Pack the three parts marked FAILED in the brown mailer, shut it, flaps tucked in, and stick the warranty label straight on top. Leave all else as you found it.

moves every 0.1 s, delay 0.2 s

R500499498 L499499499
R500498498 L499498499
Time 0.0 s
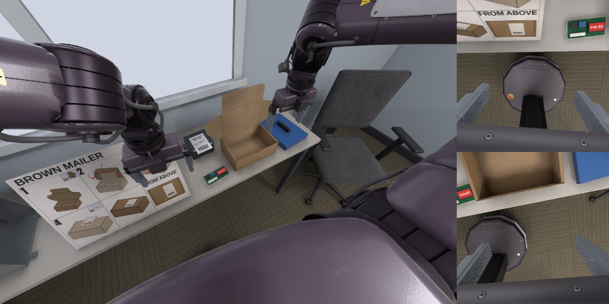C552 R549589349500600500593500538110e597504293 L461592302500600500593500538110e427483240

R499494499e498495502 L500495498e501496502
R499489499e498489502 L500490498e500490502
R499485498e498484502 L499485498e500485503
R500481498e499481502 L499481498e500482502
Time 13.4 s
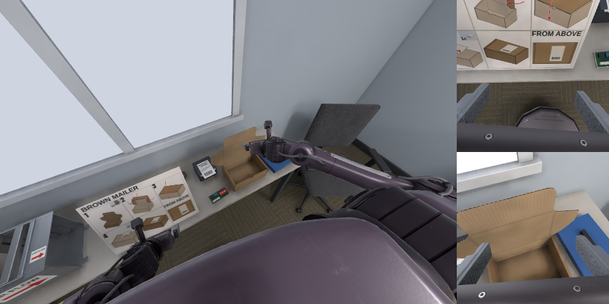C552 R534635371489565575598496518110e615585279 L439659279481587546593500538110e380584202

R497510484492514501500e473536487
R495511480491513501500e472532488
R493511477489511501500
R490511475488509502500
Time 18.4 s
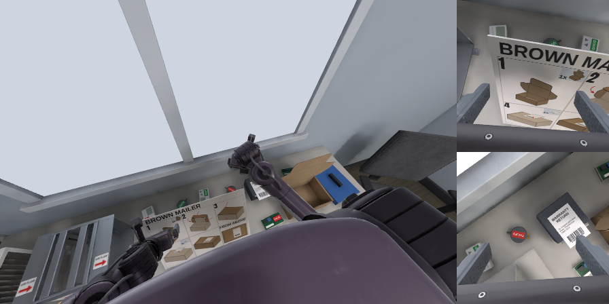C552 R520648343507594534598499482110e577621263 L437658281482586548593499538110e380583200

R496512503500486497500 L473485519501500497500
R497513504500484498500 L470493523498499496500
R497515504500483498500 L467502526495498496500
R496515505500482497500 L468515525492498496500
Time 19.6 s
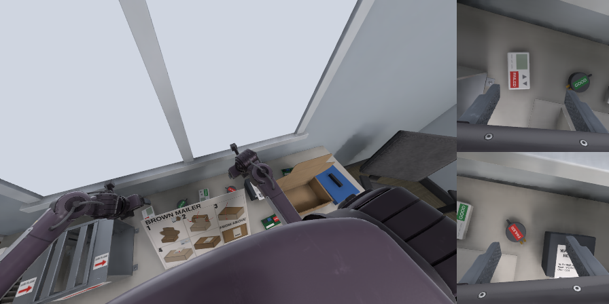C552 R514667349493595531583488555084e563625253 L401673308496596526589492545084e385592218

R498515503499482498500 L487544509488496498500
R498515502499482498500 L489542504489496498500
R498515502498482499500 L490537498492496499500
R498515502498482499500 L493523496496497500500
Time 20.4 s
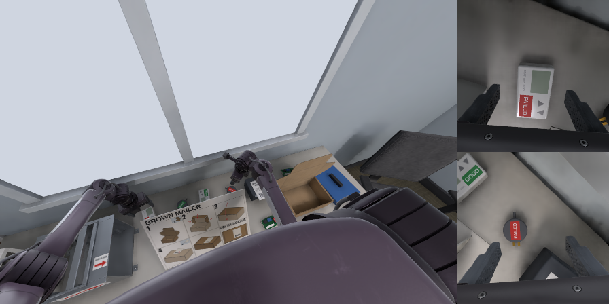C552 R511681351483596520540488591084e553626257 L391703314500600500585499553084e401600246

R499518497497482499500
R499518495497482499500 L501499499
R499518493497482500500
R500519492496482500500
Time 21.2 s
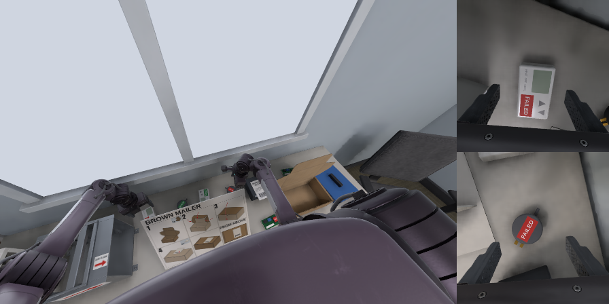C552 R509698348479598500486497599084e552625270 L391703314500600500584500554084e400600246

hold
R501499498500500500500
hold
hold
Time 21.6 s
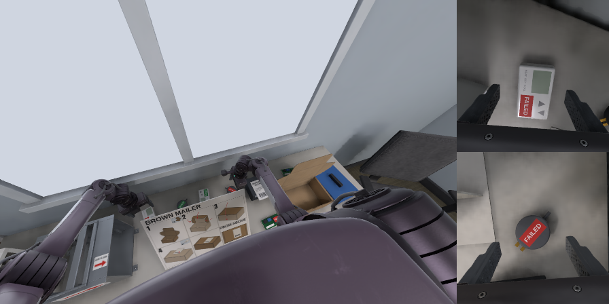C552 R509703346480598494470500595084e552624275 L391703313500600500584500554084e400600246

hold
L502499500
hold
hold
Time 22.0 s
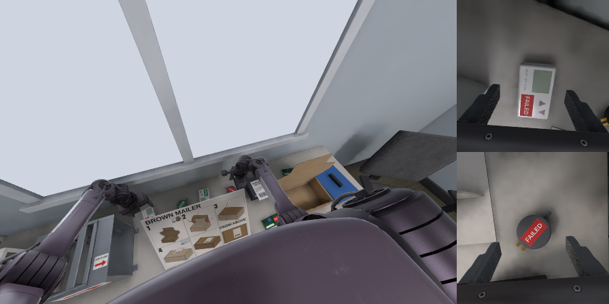C552 R509703346480598494470500595084e552624275 L391703313500600500584500554084e400600246

hold
R495513498 L504513498502501501500
R491527497 L506527498504501503500
R493526497 L505527498
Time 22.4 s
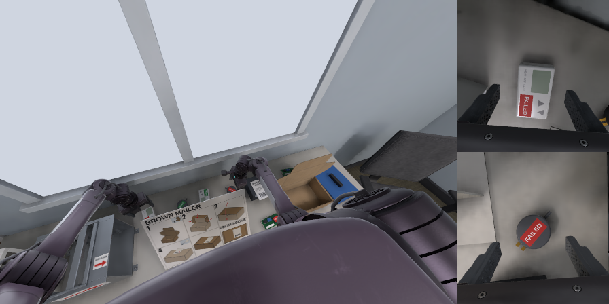C552 R509704347480598494470500595084e552624275 L391704314499600501584500554084e400600246

R496519499 L503519500502500501500
R497516498 L501515500
R498514498 L500514499
R499508498 L501507499
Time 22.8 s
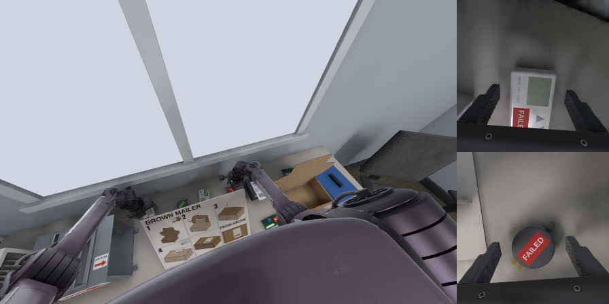C552 R506715346480598493470500595084e553623279 L393715314497600504585500553084e405603247

hold
hold
R500499499500500500460 L500499498500500500460
R500499499500500500460 L501499499500500500460
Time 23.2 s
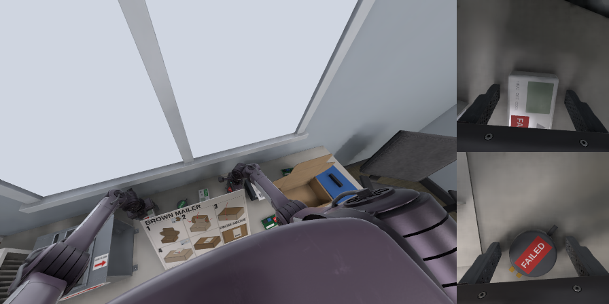C552 R505718345480598494470500595084e552622280 L393718314497600505585500553084e408604250

R500499499500500500460 L501498499500500500460
R501499499
R501499499500500500460 L501499498500500500460
R501499499501500500460 L501499498500500500460
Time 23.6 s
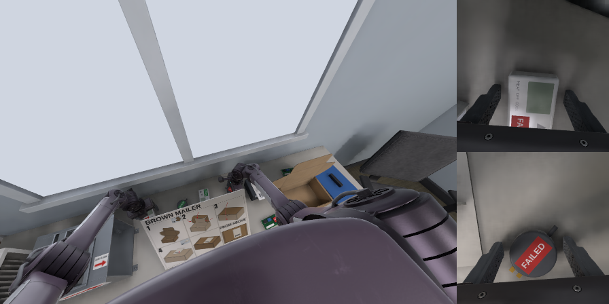C552 R505718345480598494470500595070e552622281 L393718314497600504585500553074e408604250

R500499499501500500490 L501499499500500500490
R500499499500500500490 L501499499500500500490
R501497500500500500490 L501497499500500500490
R502489500 L502489499
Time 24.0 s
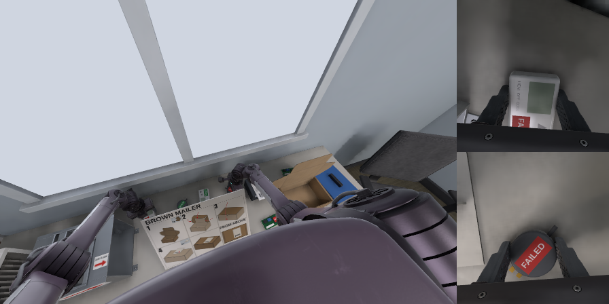C552 R505718345480598494470500595056e552622280 L393718314497600504585500553057e408604251

R503479500 L502478498
R505470499 L501468496
R506466500 L501464496e480491487
R504478500 L501476498
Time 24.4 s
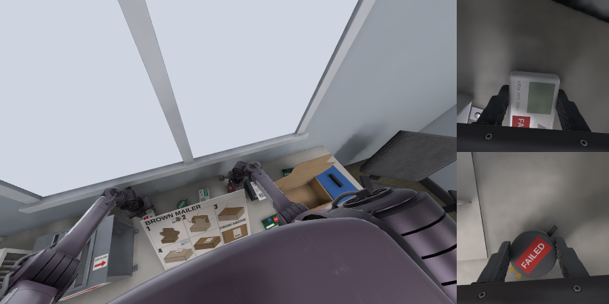C552 R506712345480598494470499595056e553623278 L393712313497600504585500553057e405604246

R502493500499500500500
L501499501
hold
hold
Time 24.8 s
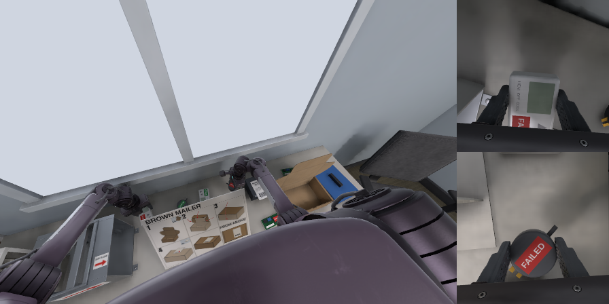C552 R507704346480598494470500595056e553624276 L393704313497600504585500553057e399601242

hold
R500498498
R500498498 L501499498
hold
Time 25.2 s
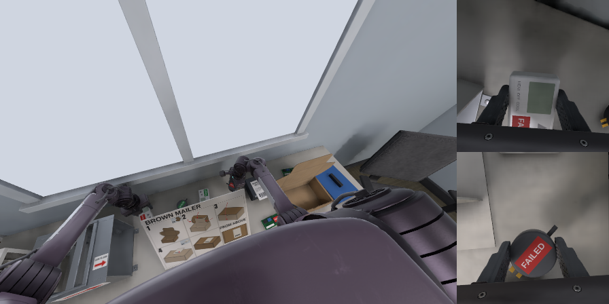C552 R507704346480598494470500595056e552624276 L393704313497600504585500553057e399601242

R501499499
hold
hold
R516486501505503502500 L507479493499507500500
R531472503509506504500 L512460486498514499500
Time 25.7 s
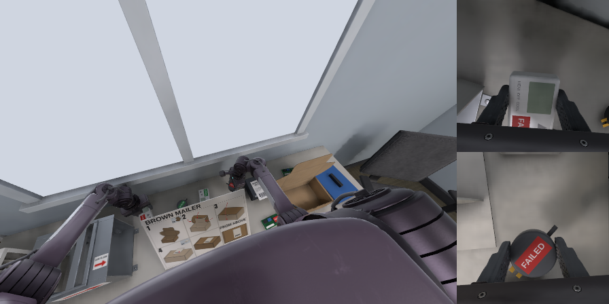C552 R507704346480598494470500595056e552624275 L393704313497600504585500553057e399601242

R536465500510506505500e509504468 L509453478498516499500
R534464495509507505500 L506455473498516498500
R532466487507509505500 L502458470498516497500
R531470479505510506500 L501462467498517498500e477475477
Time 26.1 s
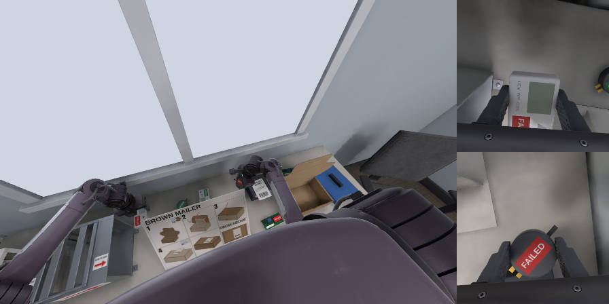C552 R519692346475596508478487597056e556626265 L396689307499600503593500536057e392598235

R529478471502512507500 L504467464498518498500e474465478
R528486466500513508500e495497468 L508471460498517498500e477464477
R526493465497514508500e510495470 L512476458498517499500e484472474
R524498466496515508500e521493471 L516481459499518500500e490480475
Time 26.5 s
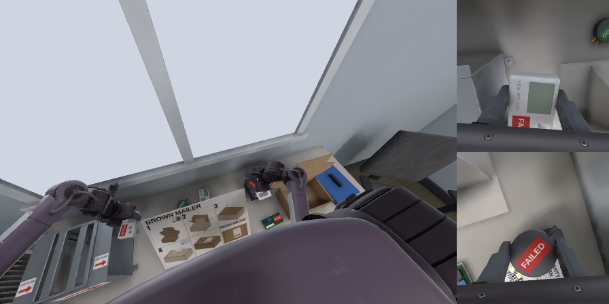C552 R532681337468593519496479598056e554626249 L398673293502600501599498511057e382586224

R521500469495515508500e524491471 L519486462499518500500
R517499471495514508500e524488472 L520490465499517500500
R515497473495514507500e524486473 L521495470499517500500
R514495473494515507500e523484473 L521498476499517500500
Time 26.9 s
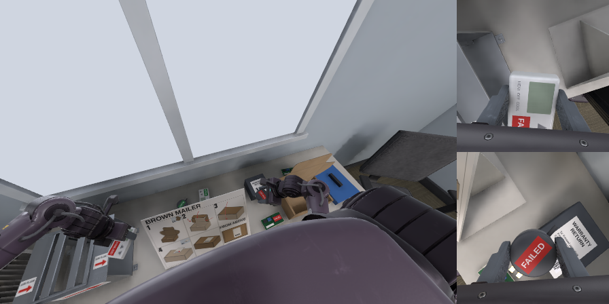C552 R541679323462590521521486597056e560623236 L404666276502600499599498484057e376576213

R514494473494515508500e523482473 L522501480499518500500
R513494476495513507500e521481475 L522503483500518500500
R509496485497508504500e513488485 L523504486501517500500
Re504496496 L522505489501517501500
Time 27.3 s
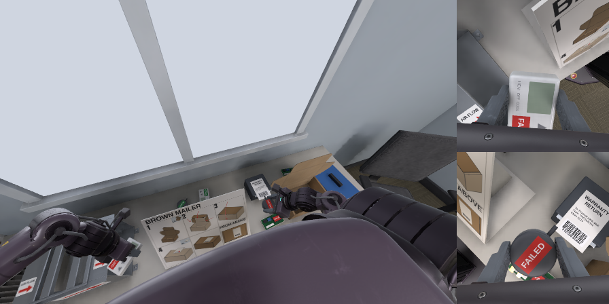C552 R547677311457587523543497590056e570615223 L413666266502600498591498459057e376574208

L523507491500517501500
L525507492500517500500
L526507491501517500500
L526507491501517500500
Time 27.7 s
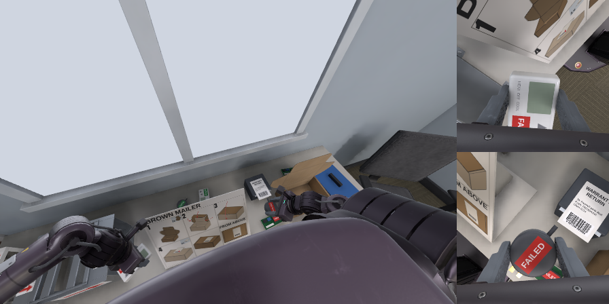C552 R548677309456587523547500588056e573612219 L423669262500600498577499436057e377577209

L526507491501517500500
L524507492501516500500
L515504496501510501500
L505501499
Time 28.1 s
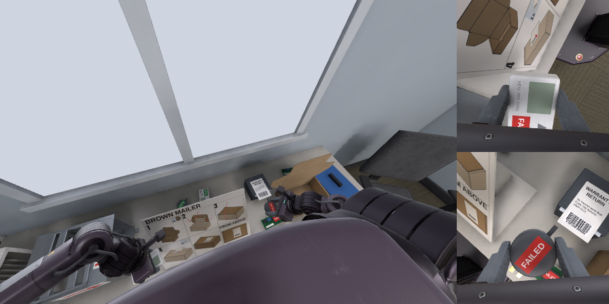C552 R548677309456587523547500588056e573612219 L434672258500600500558499418057e379582212

hold
L500499499
L500499499500500500500
hold
hold
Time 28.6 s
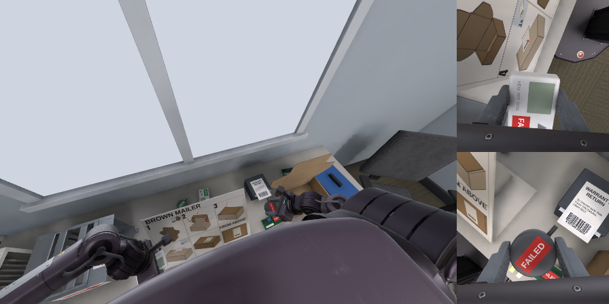C552 R548677309456587523547500588056e573612219 L437673258500600500553500415057e380585213

R500500500
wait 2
R501500499
hold
B500499500
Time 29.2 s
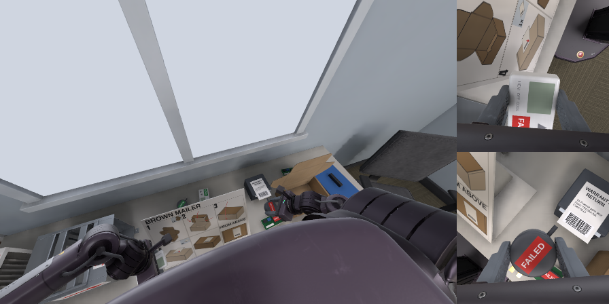C552 R548677309456587523547500588056e573612219 L436673258500600500553500415057e380585213

B499494500
B497487499
R502500500500500501500 B496480498
B495473498
R504500500 B493466498
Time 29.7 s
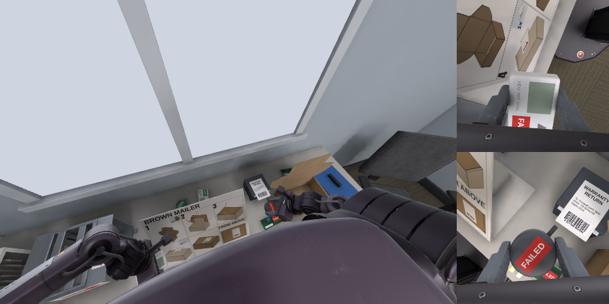C552 R549677309457587523547500588056e575612219 L437673258500600500553500415057e382585214

B492461497
B491456496
B490451496
B489446496
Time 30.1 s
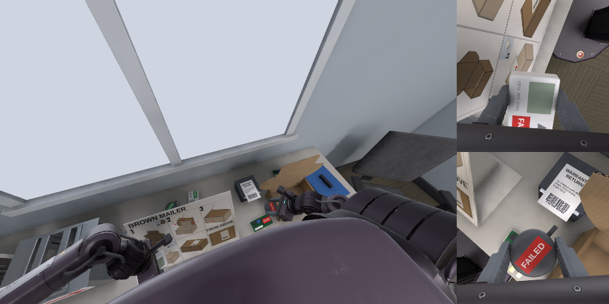C552 R548677309456587523547500588056e574612219 L437673258500600500553500415057e381585214

B489443496
B488440496
B487438495
B487436495
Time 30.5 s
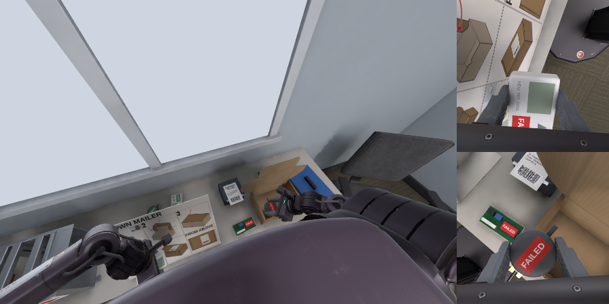C552 R548677309456587523547500588056e574612220 L437673258500600500553500415057e381585214

B487435495
B487434495
B487435495
B487436495
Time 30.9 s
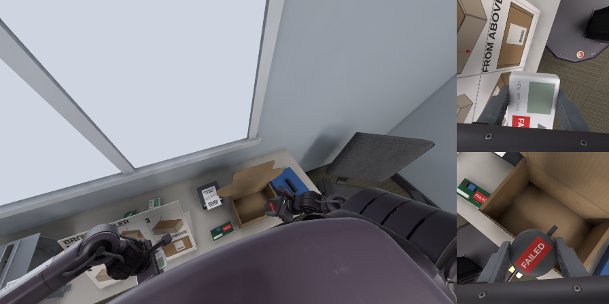C552 R548677309456587523547500588056e573612219 L436673258500600500553500415057e380585213

B487438496
B488441496
B489444496
B489448496
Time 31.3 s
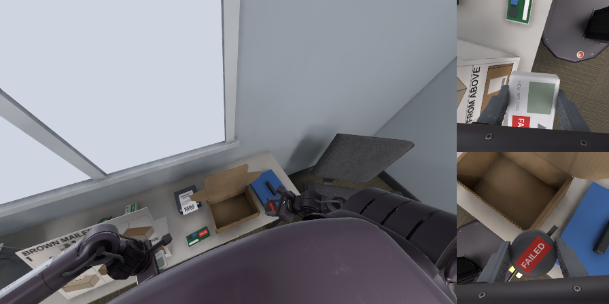C552 R548677309456586523547500588056e573612219 L436673258500600500553500415057e380585213

B490452496
B492458497
B493463497
B494469498
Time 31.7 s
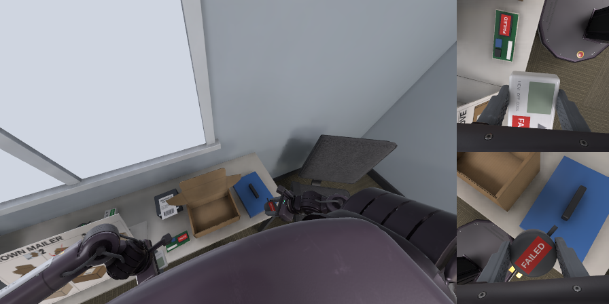C552 R548677309455586523547500588056e572612219 L436673258499600500553500415057e379585213

B495476498
B496483499
B497489499
hold
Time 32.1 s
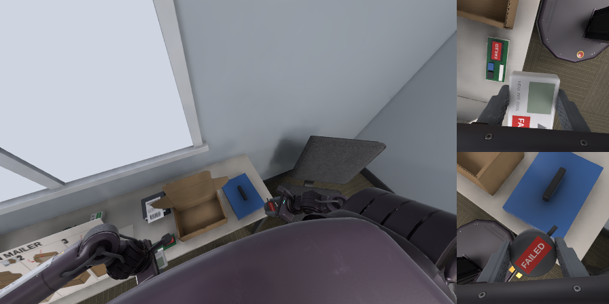C552 R547677309455586523547500588056e572612219 L436673258499600500553500415057e379585213

hold
hold
hold
hold
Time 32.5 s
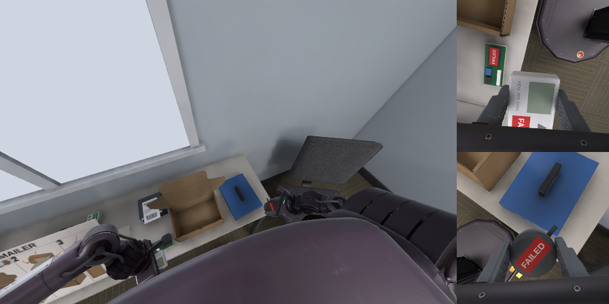C552 R547677309455586523547500588056e572612219 L436673258500600500553500415057e379585213

hold
L516498515499500499500e506511525
L530498531498501498500e512516552
L536499538498501498500e516511565
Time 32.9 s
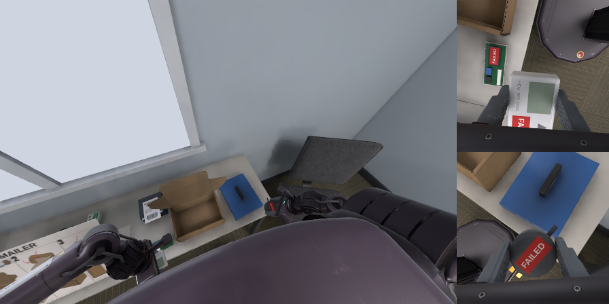C552 R548677309456587523547500588056e573612219 L436673258500600500553500415057e380585213

L536501538499501499500e518502565
L535501537500501501500e523496565
L535501536501501503500e530490566
L535501534501502506500e539486566
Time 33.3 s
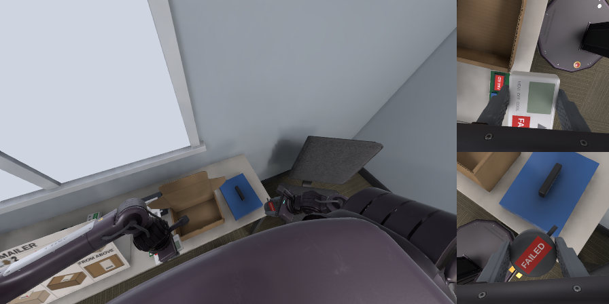C552 R548677309456587523547500588056e573612219 L450673272502600498552497415057e387589238

L535502533501502508500e548484563
L535506533503502508500e553491550
L533511532504503507500
L518519528504504504500
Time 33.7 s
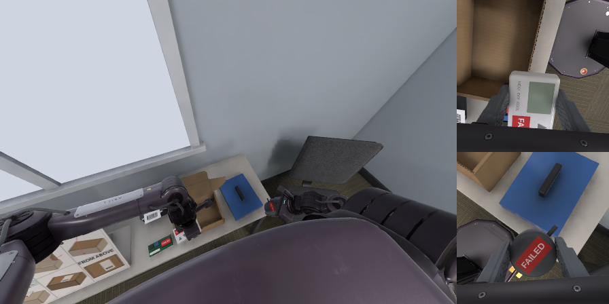C552 R548677309456587523547500588056e573612219 L466674288494600499550502413057e404584267

L499527523505504500500
L480532517505504496500
L468534511504504494500
L464535507502504492500
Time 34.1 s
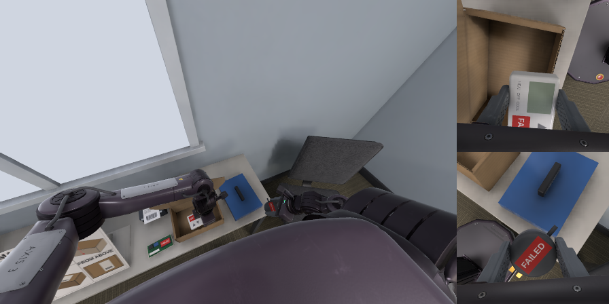C552 R547677309455586523547500588056e572612218 L473683301488599505545510411057e417585274

L466536505500504492500e479503484
L474536502497504492500e492506490
L483536499495503493500e503511494
L491532498496501496500
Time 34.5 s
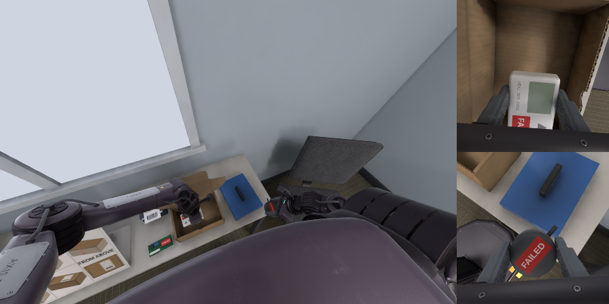C552 R548677309456587523547500588056e573612219 L460698306498600508541508409057e409588268

L497526498
L499520499
L499515499500500500514
L500508499
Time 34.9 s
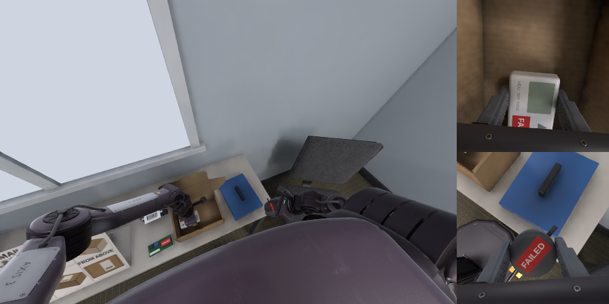C552 R548677309456587523547500588056e573612219 L456713306505600502539500408057e412593266

hold
hold
hold
hold
